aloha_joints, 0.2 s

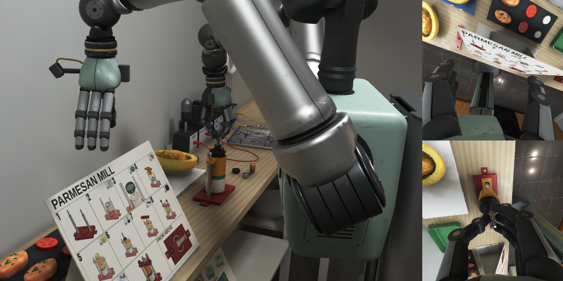R joints 9 126 -36 96 -68 35 -78, 279 -663 204, -11 5 -99, -95 28 11, 6, tips 0 -12 144, 23 5 145, 0 12 147, -23 8 145. L joints 149 -5 -123 85 -56 62 -89, 482 -63 376, 0 0 -100, 0 -100 0, 126, tips 0 76 145, 23 -74 147, 0 -74 147, -23 -74 147. Torso joints 752. Base. Camera 213 964 697, 5 -95 -30, -100 -7 5
[2.601, -0.091, -2.149, 1.476, -0.973, 1.083, -1.545, 1.00, 0.000, 0.076, 0.145, 0.023, -0.074, 0.147, 0.000, -0.074, 0.147, -0.023, -0.074, 0.147, 0.155, 2.204, -0.636, 1.673, -1.191, 0.617, -1.356, 0.05, 0.000, -0.012, 0.144, 0.023, 0.005, 0.145, 0.000, 0.012, 0.147, -0.023, 0.008, 0.145, 0.752, 0.000, 0.000, 0.000]

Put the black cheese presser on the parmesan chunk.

[2.600, -0.092, -2.150, 1.474, -0.972, 1.084, -1.546, 1.00, 0.000, 0.076, 0.145, 0.023, -0.074, 0.147, 0.000, -0.074, 0.147, -0.023, -0.074, 0.147, 0.151, 2.203, -0.633, 1.671, -1.190, 0.617, -1.356, 0.00, 0.000, -0.008, 0.142, 0.023, 0.005, 0.145, 0.000, 0.002, 0.143, -0.023, 0.007, 0.145, 0.752, 0.000, 0.000, 0.000]
